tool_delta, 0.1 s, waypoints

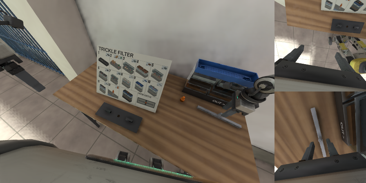R 463 441 214, 0 100 0, 56 1 83, 40. L -346 209 209, 0 100 0, 86 0 -51, 106. Base. Head 10 52. Camera 511, 0 79 62, 100 0 0

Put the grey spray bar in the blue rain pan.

R499501536 L500499500 B500500501 E496500
